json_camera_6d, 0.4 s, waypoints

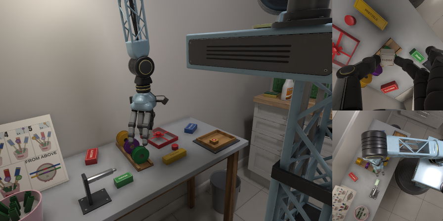R -84 86 855, 5 93 35, -29 35 -89, 29, tips 0 -28 176, 30 95 176, 0 24 178, -30 95 176. Camera 546, -5 -94 -34
{"arm": {"position": [-0.084, 0.086, 0.855], "rotation": [0.954, 0.062, -0.292, -0.295, 0.349, -0.889], "gripper": 0.029, "thumb": [0.000, -0.028, 0.176], "index": [0.030, 0.095, 0.176], "middle": [0.000, 0.024, 0.178], "ring": [-0.030, 0.095, 0.176]}}

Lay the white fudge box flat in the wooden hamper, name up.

{"arm": {"position": [-0.009, 0.074, 0.889], "rotation": [0.725, 0.210, -0.656, -0.688, 0.285, -0.668], "gripper": 0.015, "thumb": [0.000, -0.021, 0.174], "index": [0.030, 0.095, 0.176], "middle": [0.000, 0.013, 0.174], "ring": [-0.030, 0.094, 0.176]}}
